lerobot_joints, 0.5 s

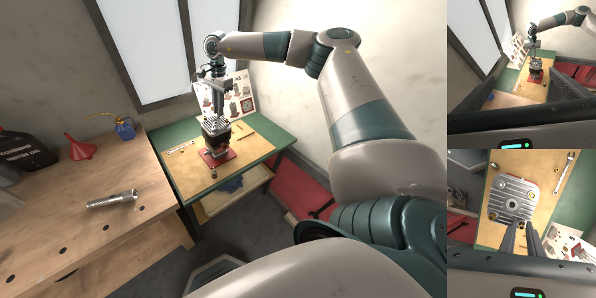R joints 106 38 -104 85 -77 87 -63, 682 -259 255, 0 0 -100, 95 32 0, 21. L joints 100 53 -32 113 -69 89 18, 488 203 650, 47 -71 -53, -84 -55 -1, 128. Torso joints 718. Base. Head -24 47. Camera 129 -32 643, 62 -28 -73, -41 -91 0
{"right_j1.pos": 106.2, "right_j2.pos": 37.6, "right_j3.pos": -104.2, "right_j4.pos": 84.8, "right_j5.pos": -77.2, "right_j6.pos": 87.0, "right_j7.pos": -63.4, "right_grip.pos": 16, "left_j1.pos": 99.6, "left_j2.pos": 52.9, "left_j3.pos": -31.8, "left_j4.pos": 113.4, "left_j5.pos": -69.0, "left_j6.pos": 88.6, "left_j7.pos": 18.3, "left_grip.pos": 100, "t1.pos": 718.3, "forward.pos": 0.0, "left.pos": 0.0, "turn_left.pos": 0.0, "pan.pos": -24.5, "tilt.pos": 46.8}

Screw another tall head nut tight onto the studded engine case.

{"right_j1.pos": 103.7, "right_j2.pos": 38.0, "right_j3.pos": -100.1, "right_j4.pos": 84.9, "right_j5.pos": -79.3, "right_j6.pos": 89.2, "right_j7.pos": -130.2, "right_grip.pos": 16, "left_j1.pos": 99.5, "left_j2.pos": 52.9, "left_j3.pos": -31.8, "left_j4.pos": 113.5, "left_j5.pos": -69.0, "left_j6.pos": 88.6, "left_j7.pos": 18.3, "left_grip.pos": 100, "t1.pos": 718.9, "forward.pos": 0.1, "left.pos": 0.0, "turn_left.pos": 0.0, "pan.pos": -24.4, "tilt.pos": 46.8}
